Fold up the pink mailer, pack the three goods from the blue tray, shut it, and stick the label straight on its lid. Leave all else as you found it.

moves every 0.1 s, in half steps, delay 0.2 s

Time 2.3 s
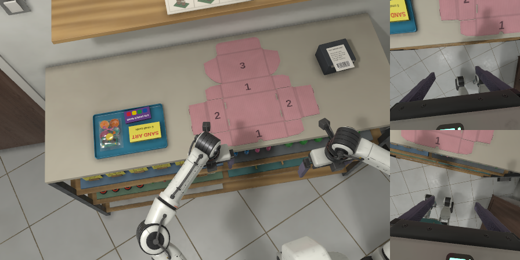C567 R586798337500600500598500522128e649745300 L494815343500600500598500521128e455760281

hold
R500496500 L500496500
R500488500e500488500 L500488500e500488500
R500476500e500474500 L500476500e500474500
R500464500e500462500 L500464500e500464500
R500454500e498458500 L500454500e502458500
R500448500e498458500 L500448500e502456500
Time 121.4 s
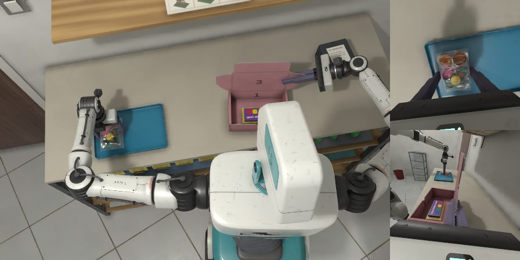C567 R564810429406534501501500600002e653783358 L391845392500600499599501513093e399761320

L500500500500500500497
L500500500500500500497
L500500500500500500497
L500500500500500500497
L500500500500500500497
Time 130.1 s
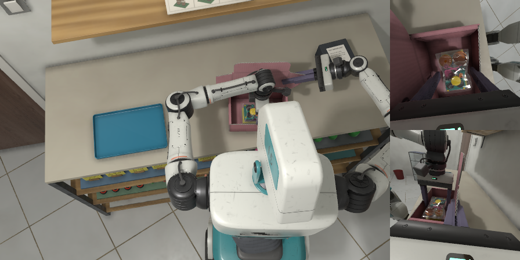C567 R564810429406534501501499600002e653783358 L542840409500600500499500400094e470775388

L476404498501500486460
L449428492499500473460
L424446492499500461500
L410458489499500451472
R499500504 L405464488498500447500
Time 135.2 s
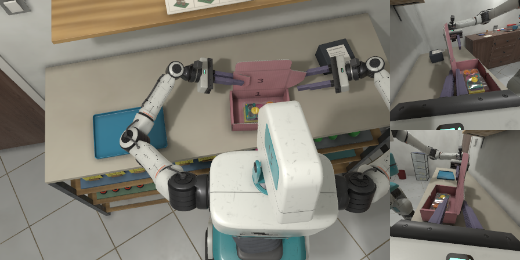C567 R579810427406534501501500600045e657782354 L527810430594534500500500400007e429793363

R459500446
R445500457500502500500
R435500476500508500500
R434500496500516500500
R439500511500522500500
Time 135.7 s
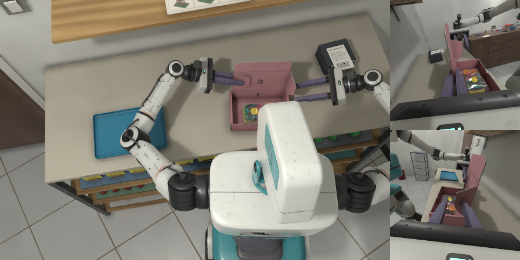C567 R572810415406534503503500600045e664780344 L527810430594534498498500400007e430793364

R453500524500524500500
R470500539500524502500
R486500540500518502500
R496500524500510500500
R509500498500498500500e504490499
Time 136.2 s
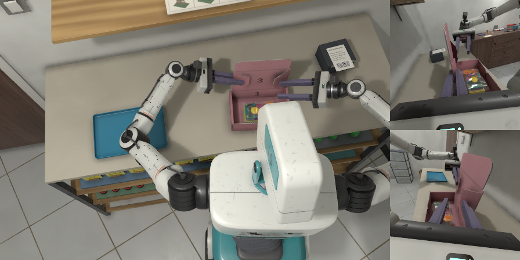C567 R560810421409534522524500597045e664781343 L527810430594534500500500400007e429793363

R531500465500484500500
R560500452500474500500
R587500461500470500500
R584488496500472498515 L501500496506502501500
R550460546501482494500 L500500488518500501500
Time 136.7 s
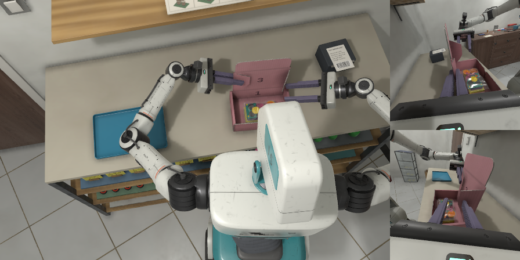C567 R568810415407534512513500599045e665779341 L527810430594534500500500400007e429793363

R515436580498490489530e458478582 L499502482526500501500
R497424583492494486500 L498504479531500500500
R481420566487496485500 L498504479531502500500
R460418537477498483500 L499506482531502500500
R437430512475498483500 L499506486525502499500
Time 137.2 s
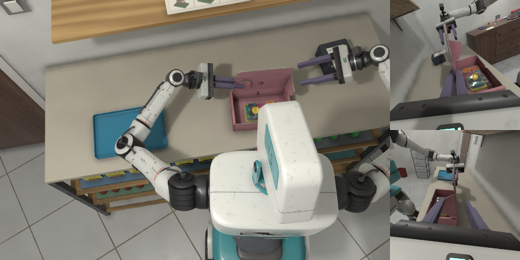C567 R577796430409541499500504600074e658775356 L527810426594534507500521402007e425794358

R409464495479500490500e457470545
R391494485485502495500e466492528
R384508480488500500500e465502526 L500502500502500500500
R405512474487500502500
R451518466487500502500
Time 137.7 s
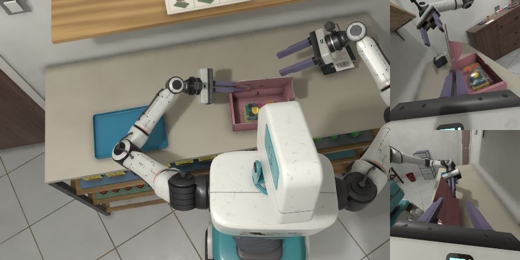C567 R554785431414549489501523597075e645766371 L527811423594532511500534406007e423797353

R491524464488500500500 L500500500
R502528466486500499500
R500532465486500499500
R500536465488498500500
R500540469488498500500
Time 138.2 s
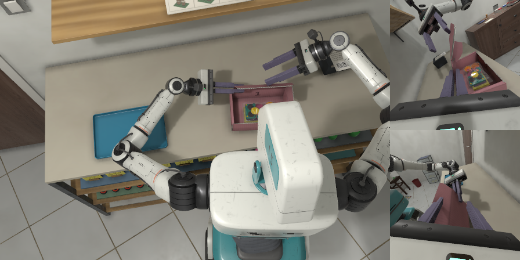C567 R545790423413547483501535594075e643769372 L527812422594532511498536407007e422797353

R502542480486498499500
R503544493488498498500
R502542502490498498500
R501534504494500497500
R502522502498500498500
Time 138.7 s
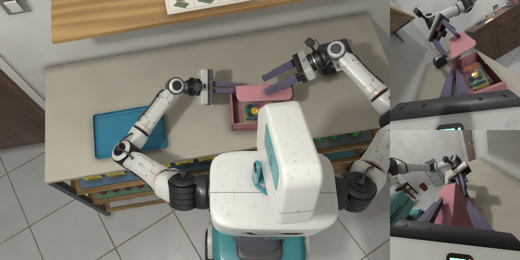C567 R545798418413543477500547588075e644774370 L527812423594532511498536407007e422797353

R502512500
hold
hold
R539472509516500499500e525474488
R576440516529500497485
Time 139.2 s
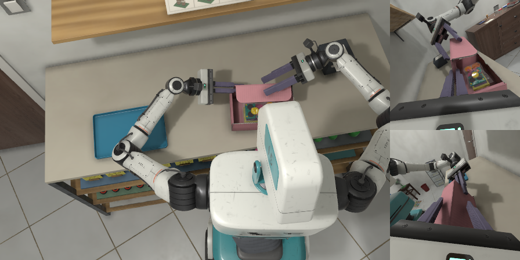C567 R545801418413543476500549587075e643776371 L527811423594532511499535406007e422797353

R606444512535500498500
R613472503535500500470
R604498499538500503500e559496438
R586520500542498506500e551506436
R552548506548498513500e538526440
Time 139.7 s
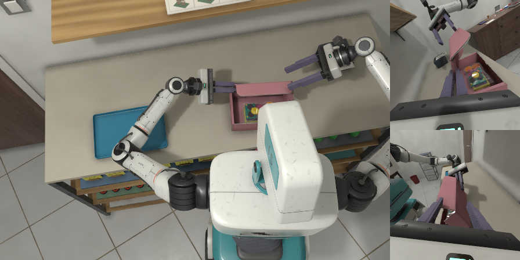C567 R568791420413548489501524597069e654770361 L527811423594532512500534406007e422796353

R522574510554498518500e526540446
R508584512557498519500e515552452
R502580511556498519500e505554462
R480548506535500511500
R455516502
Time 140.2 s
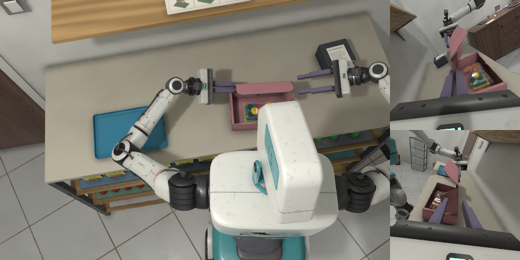C567 R578808422407536508499476597045e663778346 L527811423594532512500534406007e422797353

R445500498502500500500
R449500499
R454498508
R458494517500500500463
R468496510
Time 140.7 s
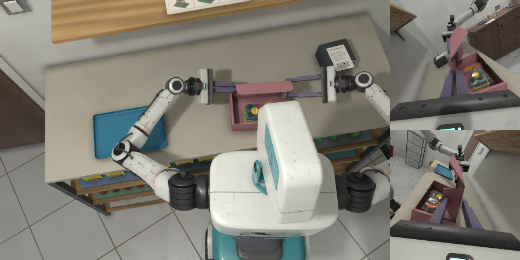C567 R566812422406532512500466594045e661784346 L527811423594532512500534406007e422796353

R478500500
R489500496
hold
hold
R498502500500500500531
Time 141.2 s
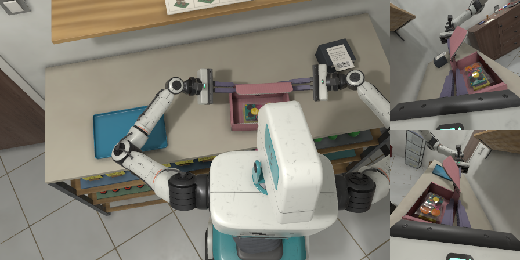C567 R560811424406532512500466594009e658786349 L527811423594532511499535406007e422796353

hold
hold
hold
hold
hold
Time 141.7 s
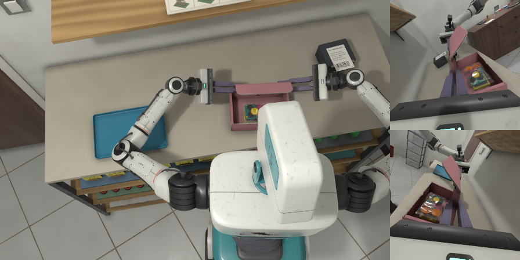C567 R560811424406533511499466594025e658786350 L527811423594532511499534406007e422796353

R506500499
R530504493e515490485
R557504488e524486472
R576502494e524486468
R577494500496500499535
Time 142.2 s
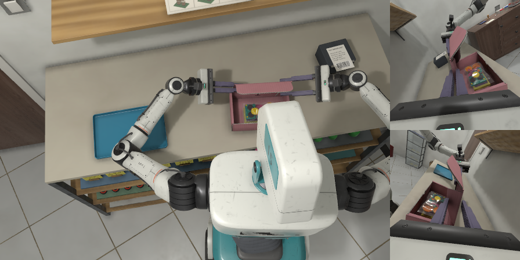C567 R564812423406533511500466594040e660785348 L527811423594532512500534406007e422797353

R548462503477502492500
R514426503458502484500
R498410502449500480500
R492412500449502480500
R472434499456502486500e472456552
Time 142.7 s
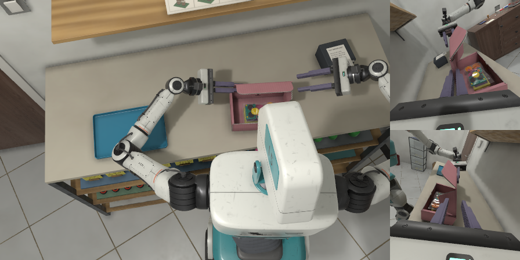C567 R577801422409541505499487599048e663778347 L527811423594532512500534406007e422797353

R445458498465500491500e466468551
R417484497472500495500
R397502495480500498500
R389510495482500501500
R397512495482500501500e451504542
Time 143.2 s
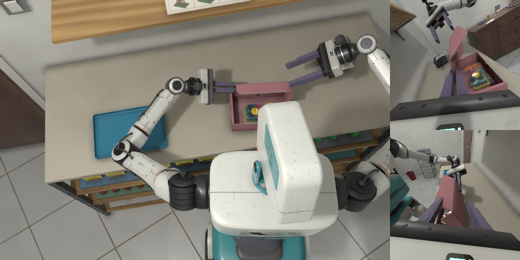C567 R562789422414549489500522598075e654768361 L527811423594532512500534406007e422797353

R437524486482502501500
R480534476480502500500
R500540480480500500500
R501538492482500501500
R502536500486500499500
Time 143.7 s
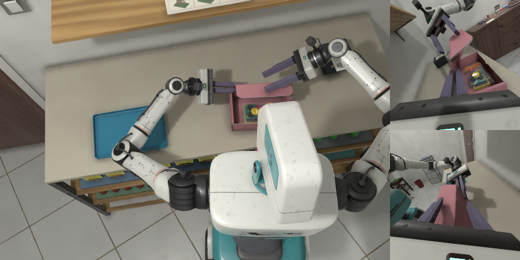C567 R545795418413546480501540592075e645771370 L527811423594532512500535406007e422797353

R501532504492500500500
R501522504496500499500
hold
R502506502502500498500
hold
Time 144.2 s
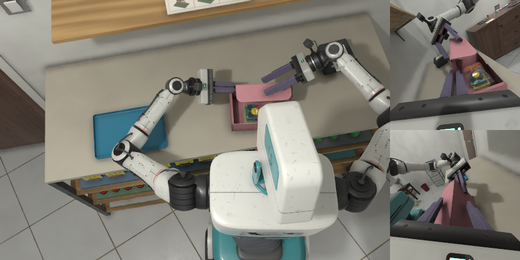C567 R545801418413543475500550587075e643775371 L527811423594532512500535406007e422797353

L502500502498500500519
hold
hold
L500500500
hold
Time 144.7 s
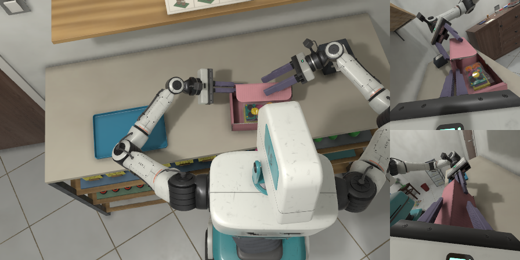C567 R545801418413543476500549587075e643775371 L527811423594532511499534406007e422797353

hold
L496500499
L474502495e484490487
L450504493e474486475
L430504495e473486470
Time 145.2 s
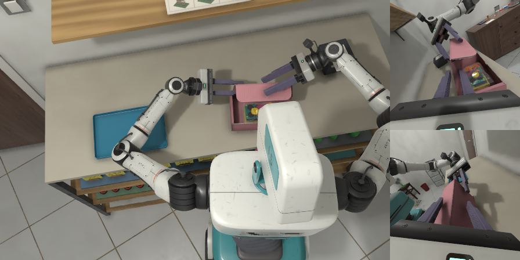C567 R545801418413543476500549587075e643775371 L526811423594532511500534406026e422797353

L426504504498502502474
L452514526486508510500
L485526548472516517500
L503530558465518522500
L508530554465518522500
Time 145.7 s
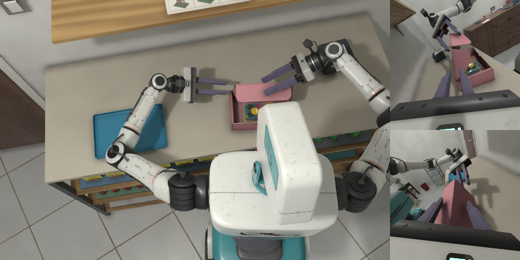C567 R545801418413543476500549587075e643775371 L511814426593537505495527404026e418793350

L522534543472514519500
L542542534481508515500
L565550522492504509500
L581554511
R502512502 L588556498e543522508
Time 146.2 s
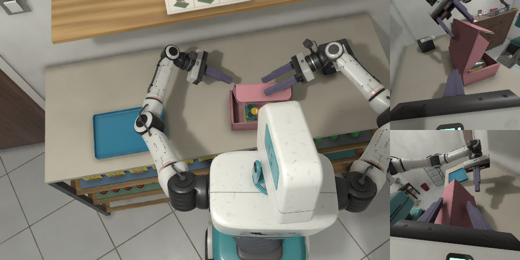C567 R545802418413543476500549587075e643775371 L518823438585549482479500402000e443787376

R502520500 L584552487e530524502
R503530494506500499500 L552532481
R503540486514500499500 L519510477
R513556476525500499500 L499500486
R522570468533500500500e548522450
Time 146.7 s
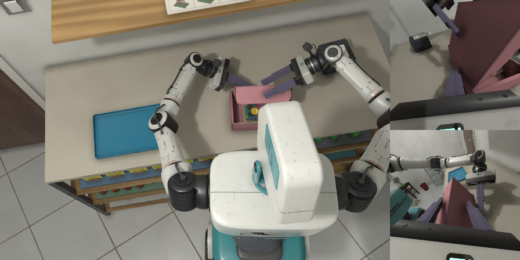C567 R545806417413544476500547588075e643777370 L537835435585550481478500402000e454793378

R524570470541500498500e551514446
R518562479544502494500e544510449 L500502498
R512558488542502494500e532510457
R513554494538502495500e525510464
R513550498525502495500
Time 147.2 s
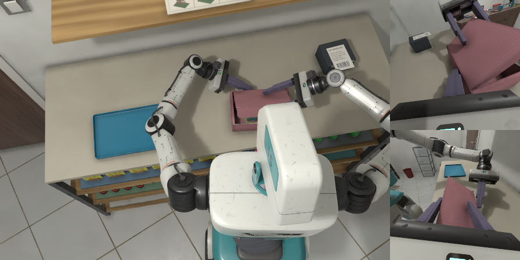C567 R546817409412548494499511599078e654781358 L537834433585550482479501402000e451794376

R510542500515504495507
R501524494503504493500
R490502490
R488498486487502495500
R492506480486500499500
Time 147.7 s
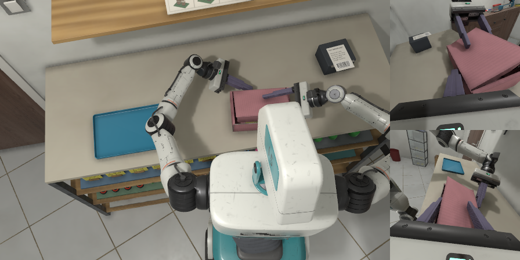C567 R547823407413549506500488599078e659783351 L537835434585550482479501402000e451794376

R497512463496500499500
R501516449506500499500
R502518460510500500500
R501524482506500499500
R501526496504500499500
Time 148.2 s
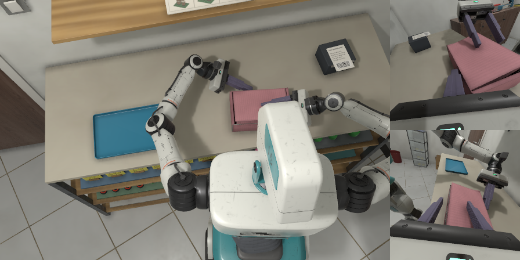C567 R545824398413549505500490599075e661782348 L537835433585550482479501402000e451794376

R502522498504500499500
R502514498
hold
hold
hold
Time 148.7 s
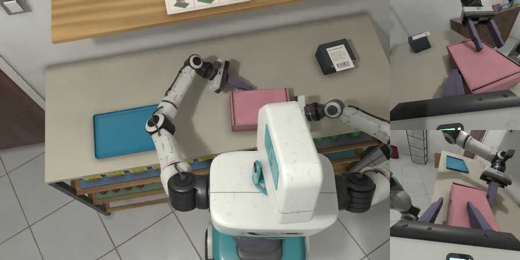C567 R545829397413549508501486599075e662784345 L537835433585550482479501402000e451794376

L495494503
L473462511
R504496503500500498485 L450430519500498502530
R522470510503502494500e513470496 L438420505500498508500
R549442521510504488500 L440430483501496514500
R575446536520506479500 L446450461503492527500
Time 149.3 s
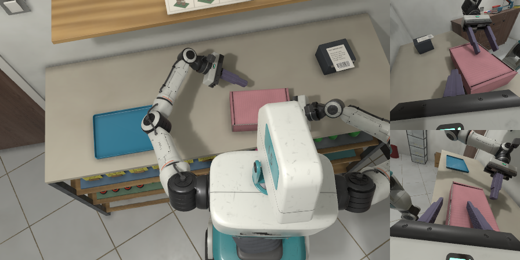C567 R546828397414550508501485599075e662784345 L529825436584551483480500402000e448790377

R590466550526510472500 L452468444503486539500e421448467
R599478557529512467500 L456478433504484545500e429444466
R603482560531512465500 L456480429503486547500
R604484562533512466500 L455480428503486549500
R606484563533512466500 L457480435504486545500
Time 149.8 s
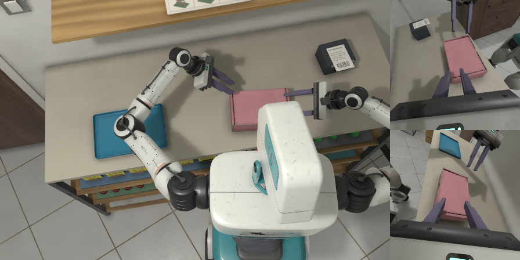C567 R569817409430566528503464593060e669771338 L515814423564576494491499400030e428778369

R607486561531512467500 L473490460501492529500
R607490559528512469500 L490498486498498510500
R609498557526512470500
R610500555523510474500
R608502553523508476500
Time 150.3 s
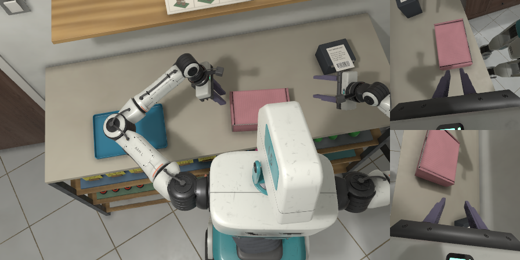C567 R598813425456572554497439579060e672765329 L507810412542591501500501400030e422769366

R608502553523510476500
R610500551523510476500
R603500550521510477500
R559510542513506486500
R515518529505502495500e496504522
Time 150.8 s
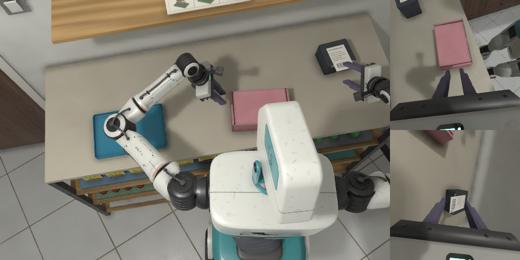C567 R629813439478566572487425565060e674764323 L508810412542591500500500400030e422769367

R497514516
hold
hold
hold
R494518521
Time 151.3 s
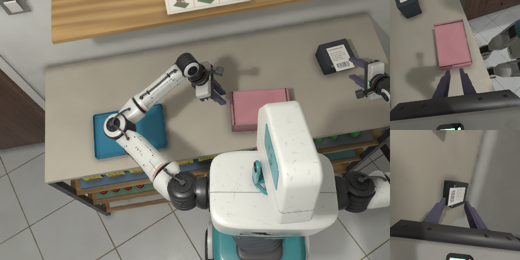C567 R633816445482564574485423562060e673764325 L508810412542591500500500400030e422769367

R490534541
R487542548
R488536544
R493522525
R499508508
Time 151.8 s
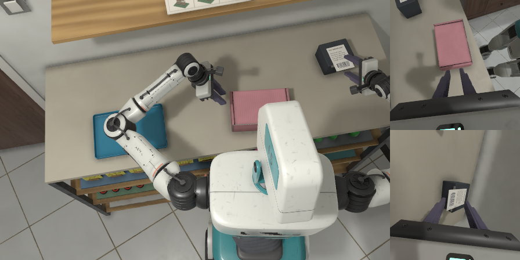C567 R631823453481564574485423563060e671768332 L508810412542591500500500400030e422769367

hold
R500500500500500500460
R500500500500500500460
R500500500500500500460
R500500498500500500460
R500498500500500500465
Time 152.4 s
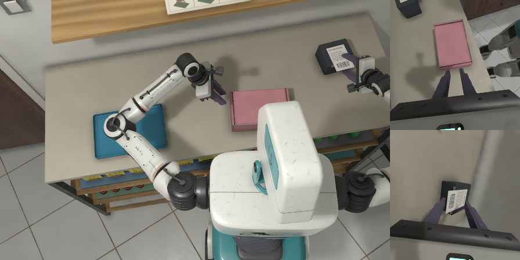C567 R631825455482564574485423562056e670770336 L508810412542591500500500400030e422769367

hold
hold
hold
R500498498
R500484498
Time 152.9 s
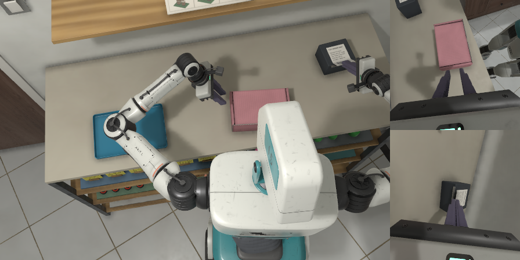C567 R631824455482564574485423562000e670770336 L508810412542591500500500400030e422769367

R500466498
R500442498
R500434498
R504434491
R506438481
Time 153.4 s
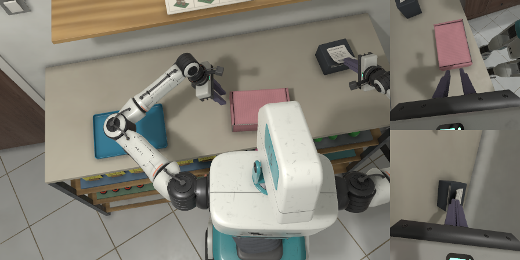C567 R631817455482564574485423562000e670768335 L508810412542591500500500400030e422769367

R505460485
hold
hold
hold
R458498484498482498500
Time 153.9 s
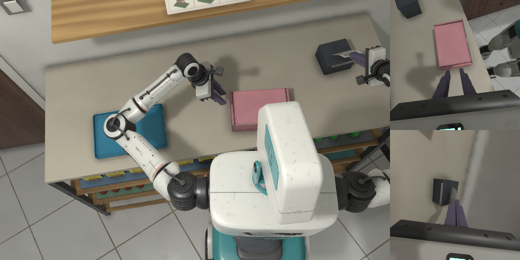C567 R632805452482564574485423562000e671765332 L508810412542591500500500400030e422769367

R417496466497466495500
R402494459495460493500
R404496459495460493500e495494517
R406496460495460495500
R406496460495460495500
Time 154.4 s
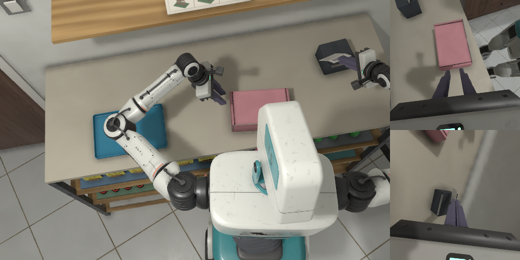C567 R617804447469567568470426559000e671765334 L508810412542591500500500400030e422769367

R406496458495460493500
R406496458495460495500
R406496458495460495500
R408498458495460495500e475500548
R408500458495462495500e472496550
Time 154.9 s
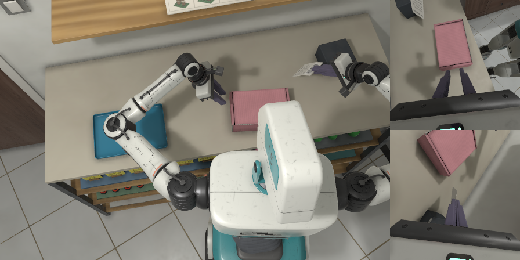C567 R591803436451572549445431546000e668765342 L508810412542591500500500400030e422768367

R410500457495462495500
R410502457495460493500
R410500457495460493500
R410502457495460495500
R410502457495462495500
